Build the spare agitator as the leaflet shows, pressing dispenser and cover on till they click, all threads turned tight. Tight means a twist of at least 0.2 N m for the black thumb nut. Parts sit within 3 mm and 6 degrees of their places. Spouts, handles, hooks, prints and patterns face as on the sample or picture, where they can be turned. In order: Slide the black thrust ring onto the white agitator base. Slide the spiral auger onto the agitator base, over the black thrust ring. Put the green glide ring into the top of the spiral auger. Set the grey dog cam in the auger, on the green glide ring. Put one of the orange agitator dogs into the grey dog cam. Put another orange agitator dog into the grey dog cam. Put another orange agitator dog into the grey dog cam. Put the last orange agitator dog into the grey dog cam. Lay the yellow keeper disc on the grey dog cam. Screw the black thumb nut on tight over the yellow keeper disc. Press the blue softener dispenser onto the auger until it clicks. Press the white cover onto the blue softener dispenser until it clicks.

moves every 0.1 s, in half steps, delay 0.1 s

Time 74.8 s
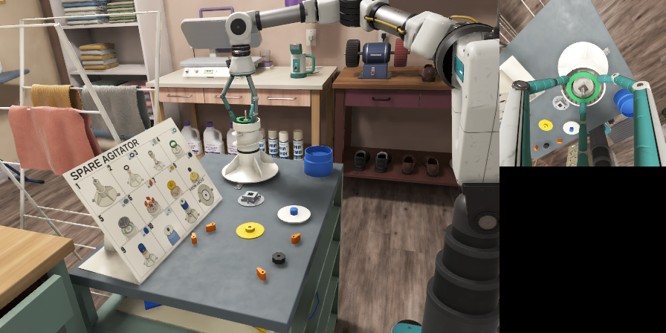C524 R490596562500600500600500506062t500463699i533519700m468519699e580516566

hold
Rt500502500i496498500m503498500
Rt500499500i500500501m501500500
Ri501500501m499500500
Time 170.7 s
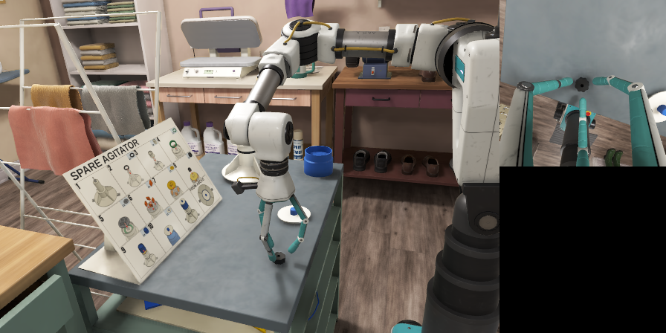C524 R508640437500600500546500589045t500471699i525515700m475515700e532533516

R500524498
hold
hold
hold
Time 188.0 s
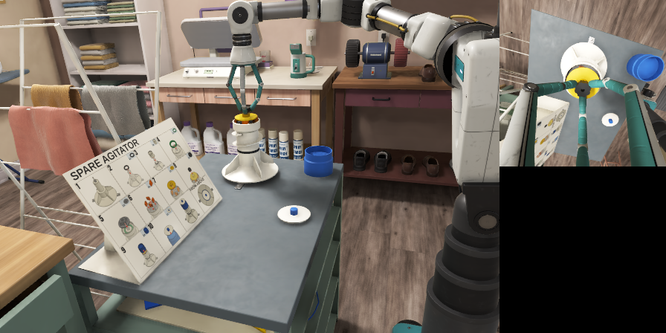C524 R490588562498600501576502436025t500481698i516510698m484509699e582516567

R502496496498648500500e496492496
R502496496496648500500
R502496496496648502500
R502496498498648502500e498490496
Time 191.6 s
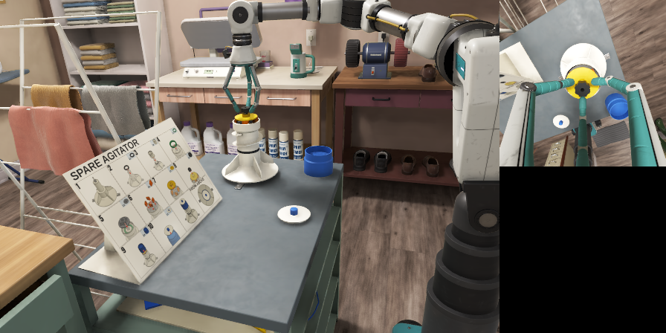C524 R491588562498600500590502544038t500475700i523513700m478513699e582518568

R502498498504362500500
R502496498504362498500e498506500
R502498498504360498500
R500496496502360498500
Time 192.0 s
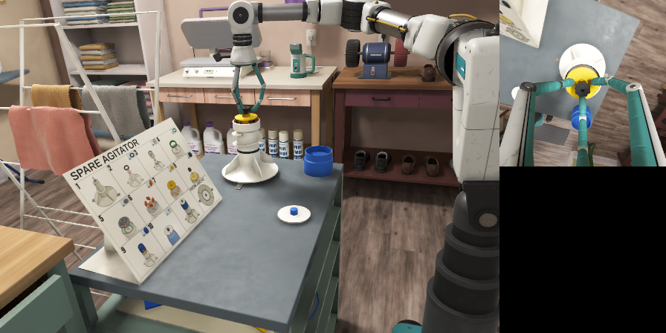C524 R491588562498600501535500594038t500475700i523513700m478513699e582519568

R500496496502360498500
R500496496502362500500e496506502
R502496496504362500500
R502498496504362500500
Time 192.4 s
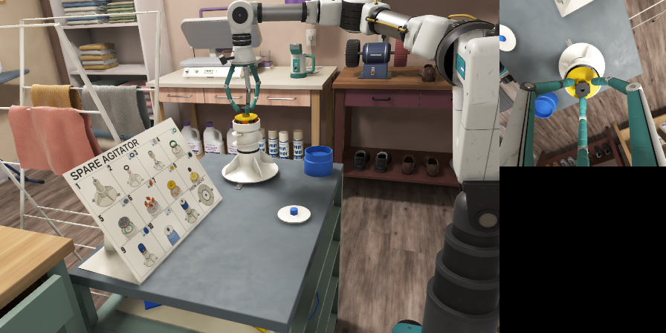C524 R490588562498600500468499595038t500475700i523513700m478513699e581520568

R502496498504366498500t500503500i497498500m502499500
R502498498502388498500t500505500i495497500m504498500
R502498498502418498500t500505500i495497500
R500498496500452500500t500505500i495497500m504498500
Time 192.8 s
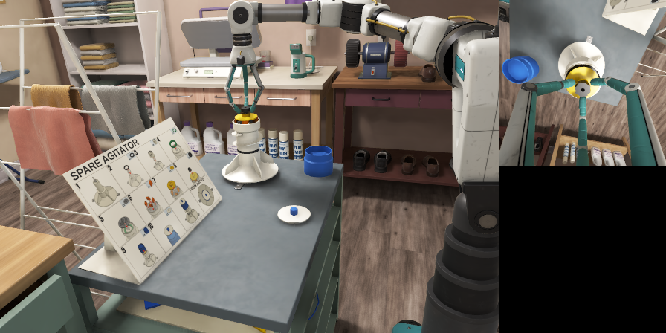C524 R491588562498600501410498543031t500479700i519511700m481511699e581521568

Rt500501500i498499499m501499500
R502498498500492500500t500508497i490494496m509494497
Rt500514495i483489493m517490493
R502496498t500517494i479487491m522488491
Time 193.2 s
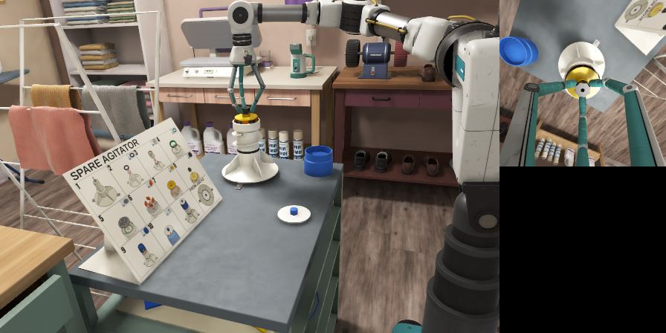C524 R490588562498600500404498529027t500480699i517510699m482510699e581522568

Rt500517494i479487491
Ri478487491
hold
hold
R502494498
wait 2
R500494498500546500500t500517494i477485490m522487491
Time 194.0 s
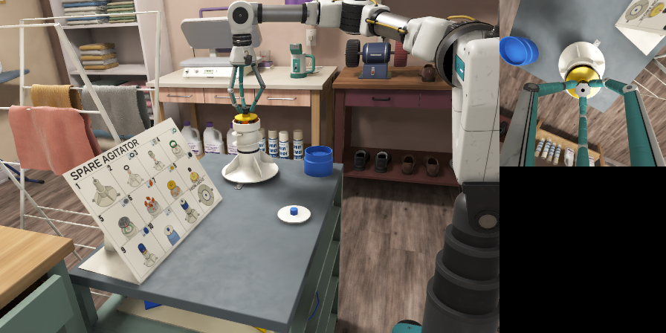C524 R491588562498600500404498529025t500482698i516510699m484510699e581522568

R500494498498590502500t500520493i474484488m525485489
R500494498498628502500t500521492i472484487m526484488e500490498
R502494498498642502500t500522492i470485487
R502494498498646500500
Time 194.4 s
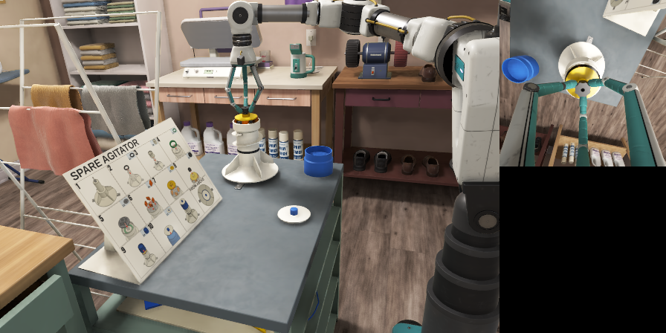C524 R491588562498600500428498569025t500481698i517508699m485510698e582520568

R502494498498648500500
R500494498498648502500
R502494498498648502500
R502494498498648502500
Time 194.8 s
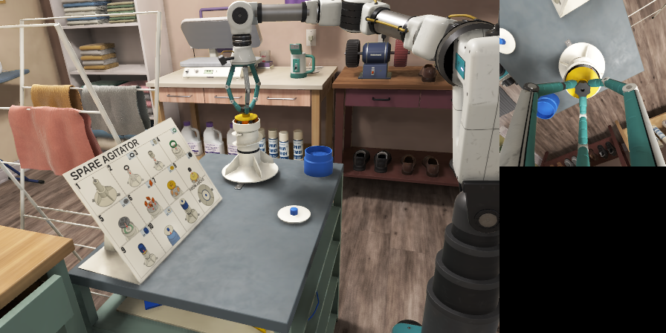C524 R490588562498600501501499600025t500481698i516508699m484510698e581520568

R502494498496648502500
R502494498496648502500
R502494498498648502500
R502494498498648502500m526483488
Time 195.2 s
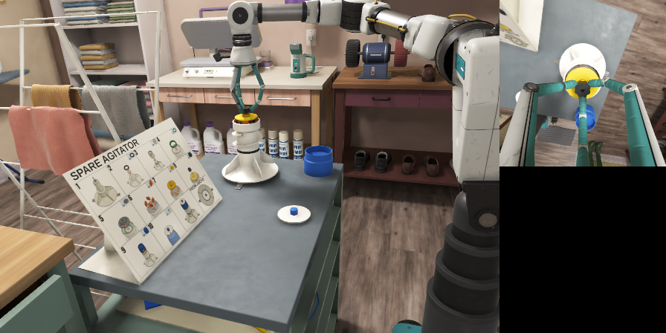C524 R491588562498600500574501567025t500481698i516509699m484509698e582520568

R502494498498646502500
R502494498498646502500
R502494498496648502500
R500494498496648502500
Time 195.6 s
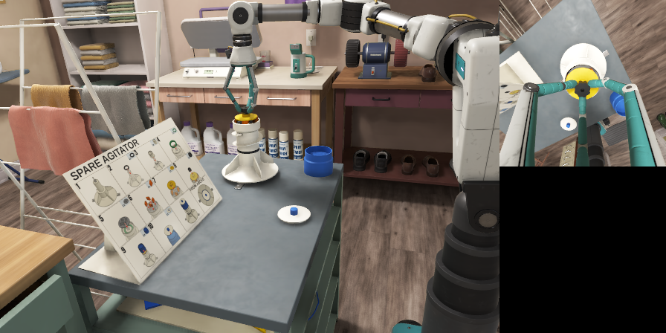C524 R491588562498600501600502503025t500481698i516509699m483509698e582520568

R500494498496648502500
R500494498498648500500i473483487m527484488
R500494496498648500500e499464488
R500494496498648500500
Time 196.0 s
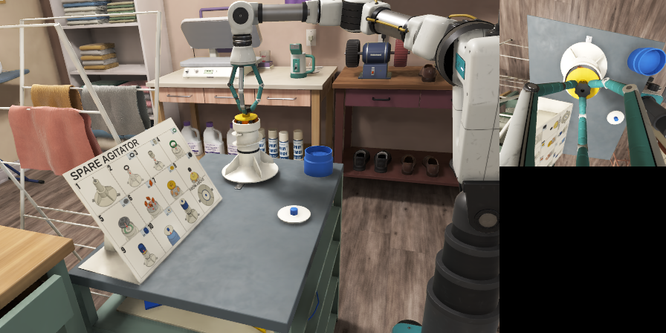C524 R491589562498600500562501422025t500482698i516509699m484510699e581519568

R502494498498648502500
R502494498498648502500
R502494498498646502500
R502494498498646502500e496490496
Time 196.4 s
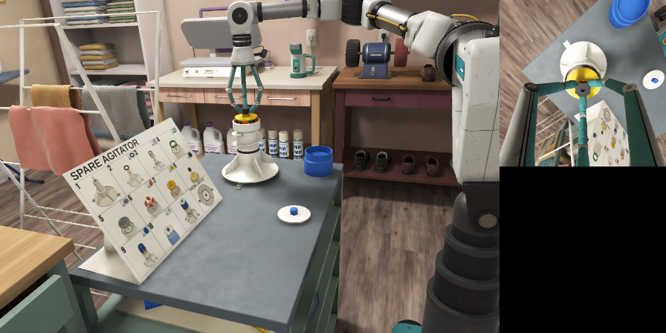C524 R491589562498600500485500401025t500482698i517509699m484510698e582515567

R502494498498648502500
R502494498498648502500
R502494498498640502500i471485487m525482488
R502494498498602500500
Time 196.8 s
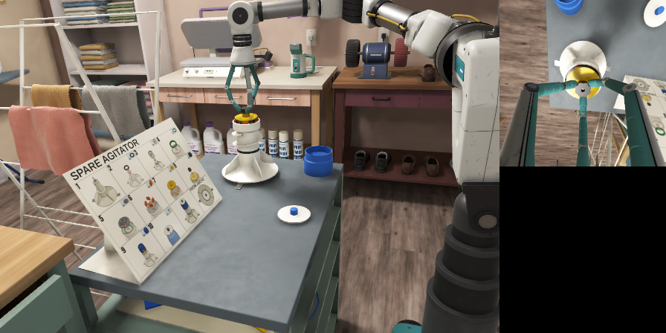C524 R491589562498600501424499435025t500482698i517509699m484510698e582513566

hold
R500494498500522500500
hold
hold
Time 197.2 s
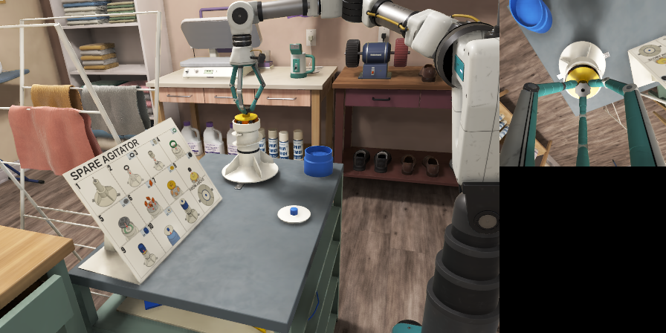C524 R491589562498600500403498475025t500482698i517509699m484510698e582512566

hold
R502494498500494500500t500511497i485492495m513491495
R502494498500486500500t500501500i500500501m500500501
R500494498502474500500t500499500i501500500m499500500
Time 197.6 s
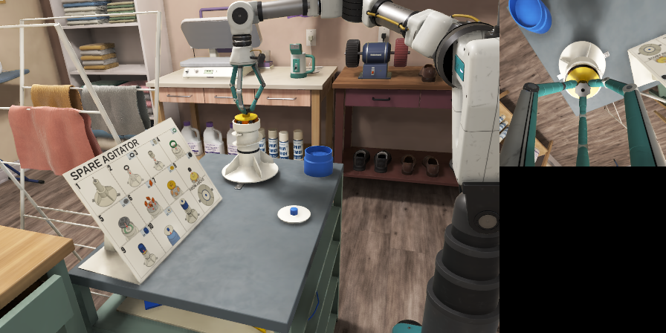C524 R491588562498600500404498473026t500481699i517510700m483510699e582512566

R500496496502456500500t500499500i501501500m499501500
R500498496502426500500t500498499i501500499m499501499e498504500
R502498496502396500500t500498499i501501499m498501499
R502496498504374500500t500498500i502501500m498501500
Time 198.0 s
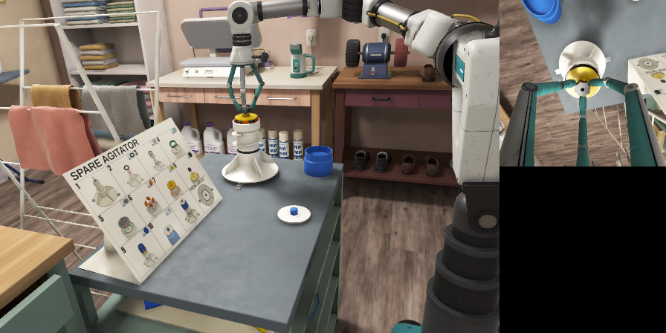C524 R490588562498600500419498442031t500478698i519511699m482511698e582513566

R502496498504366498500t500499500i501501500
R502498498504362498500i502501500m498501500
R502498496504362498500t500499501i502501500m498501501
R502498496502362498500t500498501e498512502
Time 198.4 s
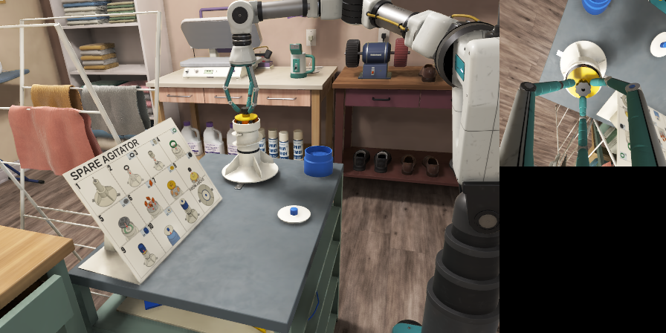C524 R490588562498600501471500404035t500477698i521512699m480512699e582514566

R502496496502362500500i501501500
R502496496502362500500m499500500
R502496496504362500500
R502498498504360500500
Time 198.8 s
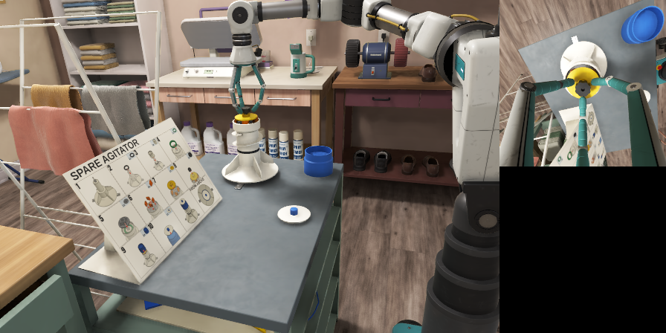C524 R490588562498600500554501416038t500475699i522513699m478513700e582516567

R502498498504360498500e496508500
R500498498504360498500
R500496496504362500500
R500496496502362500500
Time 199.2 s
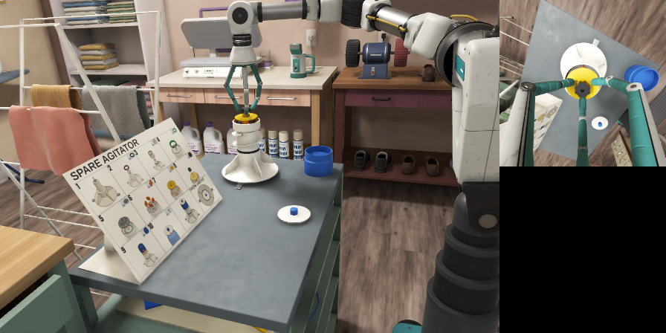C524 R490588562498600501597502478039t500475699i522513699m478513700e581517567

R502496498502362500500
R502496498504362498500e496508500
R502498498504362498500
R502496496504362500500
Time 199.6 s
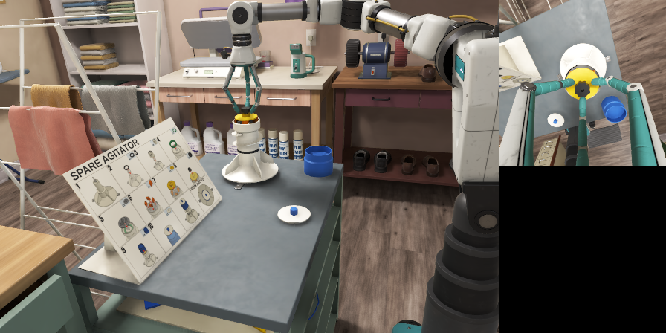C524 R490588562498600501590501543039t500475699i522513699m478513700e581518567

R502496496502360500500
R502498498502360500500e502510502
R500498498502360498500
R500498496504362498500
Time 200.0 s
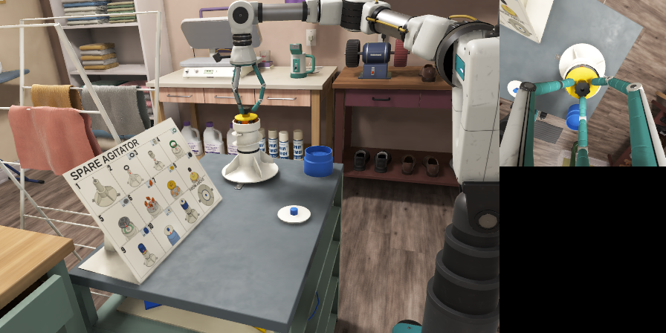C524 R490588562498600500534500594039t500475699i522513699m478513700e582519568

R500498496504362498500
R502498496504362500500
R502496498502362500500e500506502
R502496498502362500500
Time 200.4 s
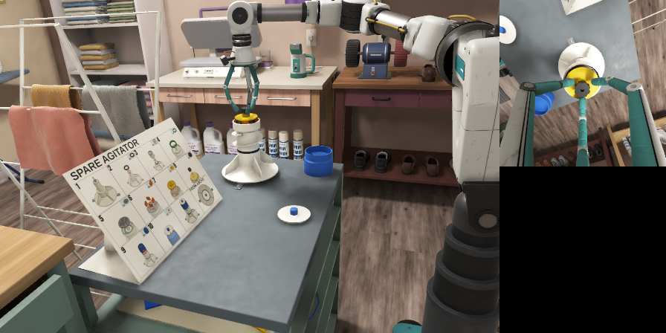C524 R490588562498600501459498591039t500475699i522513699m478513700e581520568

R502496498502366498500t500502500i498499500m503499500
R502496496502388498500t500504500i496498500m505498500
R502496496502418498500t500504500m504498500
R502496496502452500500t500504500i496498500m504497500
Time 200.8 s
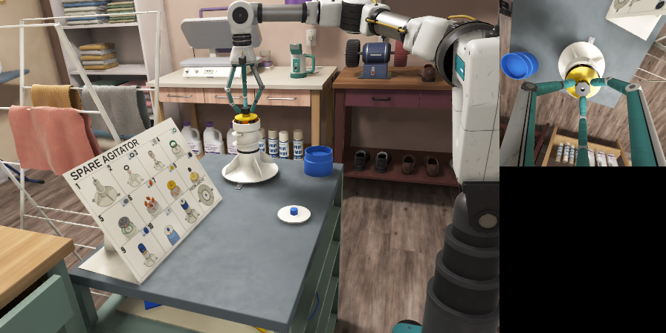C524 R491588562498600500408498539031t500478699i519511699m482511700e581521568

Rt500504500i496498500m504498500
Rt500501500i499499500m501499500
R500498498500498500500t500508497i489493496m512494495
Rt500517494i479487491m523487490
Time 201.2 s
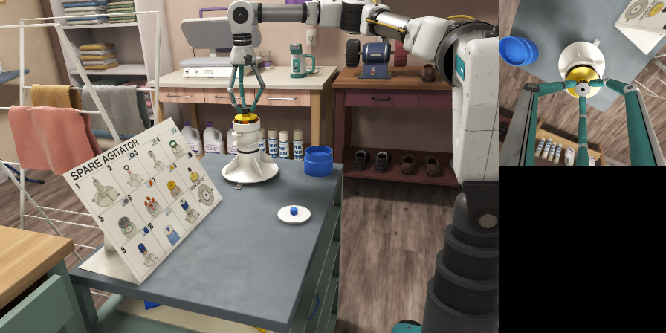C524 R491588562498600501405498530028t500480699i518511699m483510700e581521568

Rt500523491i471483487m530484486
Ri472484488m528484488
hold
R500496498500508500500
R500496498500546502500t500521493
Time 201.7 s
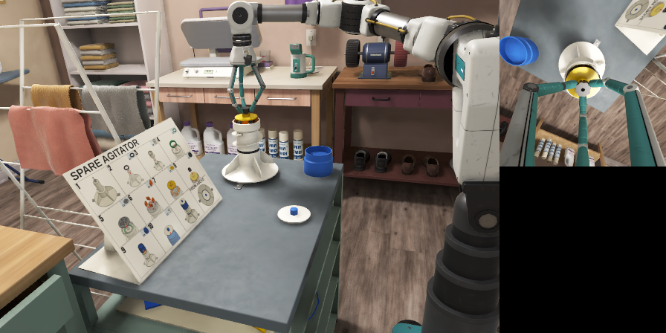C524 R491588562498600500404498530025t500481698i517510699m484509699e581521568

R502496496500590502500e500494500
R502496496498624502500
R500496498498640502500
R500496498496646502500
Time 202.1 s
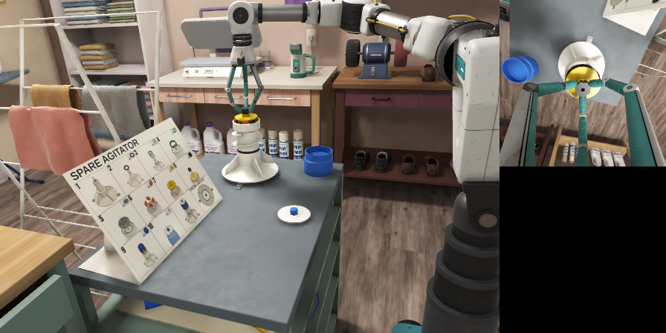C524 R491588562498600501428498570025t500481698i516510699m484509699e582520568

R500496498496648500500e498496498
R500496498496648502500
R500496498498648500500
R500496498498648502500
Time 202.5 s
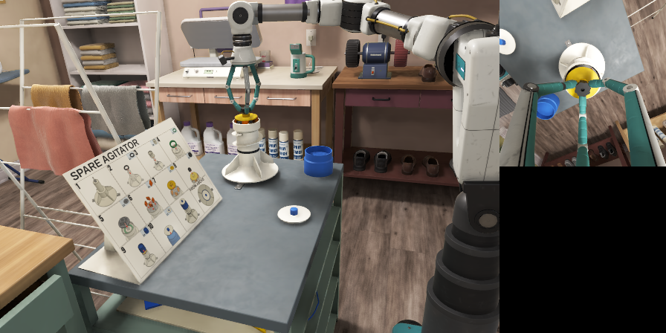C524 R491588562498600500502500600025t500481698i516510699m484509699e581520568

R500496498498648502500
R502496498498648502500e502494498
R502496498498648502500
R500496498498648502500
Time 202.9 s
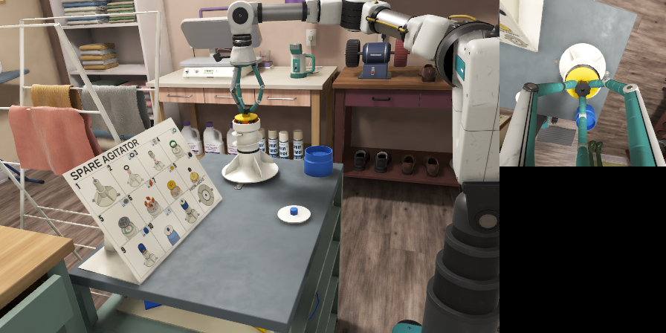C524 R491588562498600501567501574025t500481698i516510699m484509699e581519568

R500496498498646502500
R502496498496646502500e500494498
R502496498496648502500
R502498498498648502500
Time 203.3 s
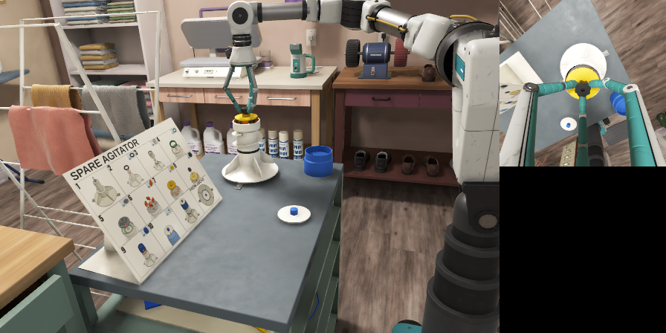C524 R490588562498600501600502502025t500482698i516510699m484509699e581518567

R502496498498648502500
R502496498498648502500
R502496498498648502500e498494498
R502498498498648502500
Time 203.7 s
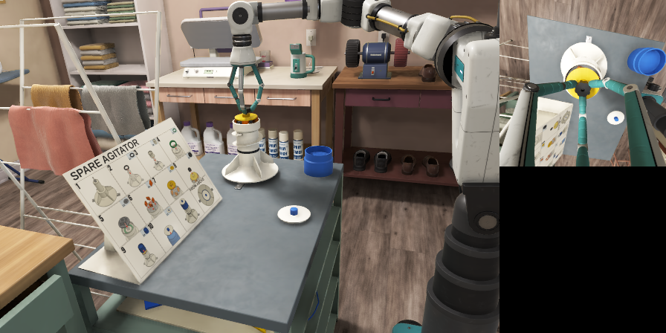C524 R490588562498600501570502428025t500481698i516510699m484509699e582516567

R502498498498646500500i474482488m529485488
R502498498496646502500e494490496
R500498498496648502500
R502496498498648502500
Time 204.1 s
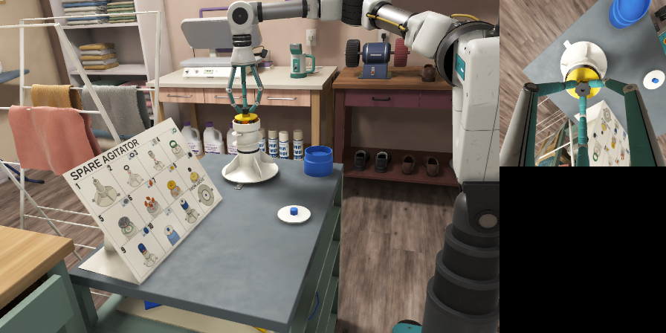C524 R490589562498600500485500401025t500482698i517509699m484510699e582514566

R502496496498648502500i472484488m527483488
R502498496498648500500
R502498496498640500500
R502496498498602500500
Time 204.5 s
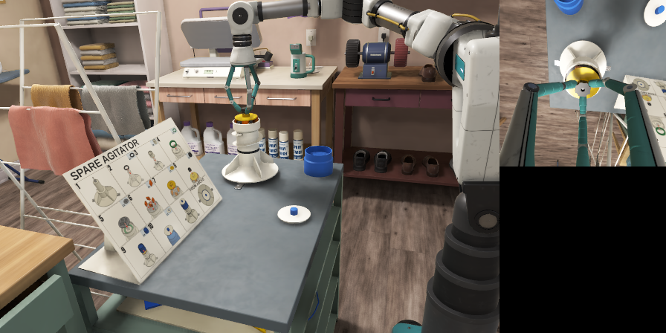C524 R490589562498600501418499443025t500481698i516510699m484509699e582513566

hold
R502496498500522502500t500517494i477486490m524487490
Rt500514496i481488492m520489492
hold
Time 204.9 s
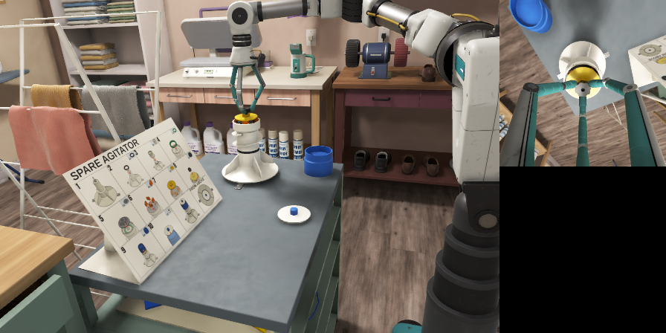C524 R491589562498600501403499474025t500481698i516510699m484509699e582513566

R500498496500500500500
R500498496500496500500t500507498i490494497m510494497
R500498496500492500500t500501500i499500500m500500501
R502496496500480500500t500499500i501501500m499501500
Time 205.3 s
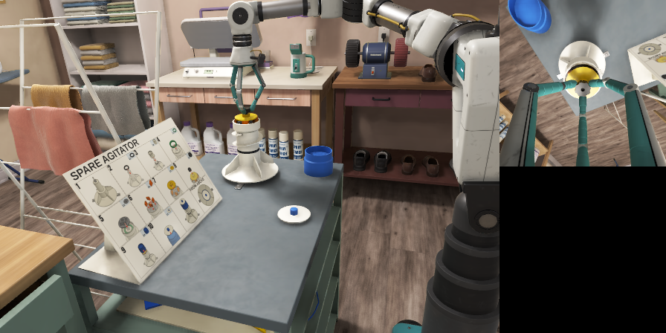C524 R490589562498600500404498474027t500480699i517510699m483509699e582513566

R502498498502468500500t500499500i502501500e494498498
R502498498502444500500t500499499m499501499
R500498496502412498500t500498500i502501500m498502500
R502496496502384498500t500498500i502501500m498502500
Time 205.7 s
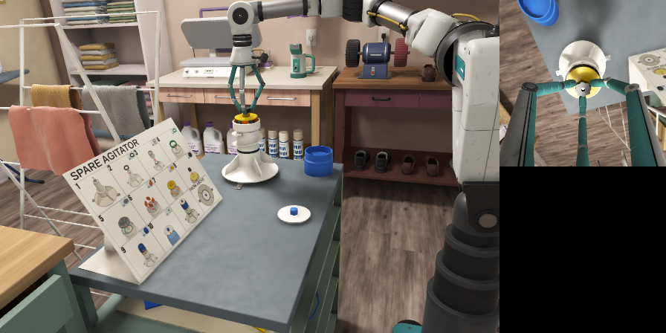C524 R490589562498600501414498449031t500478698i519512699m481511699e582512566

R500498498504368498500i502501500m497502500
R502496498504364500500t500498500
R502496496504362500500i501500500
R502498496502362500500t500498500i501500500m499500500e500508502
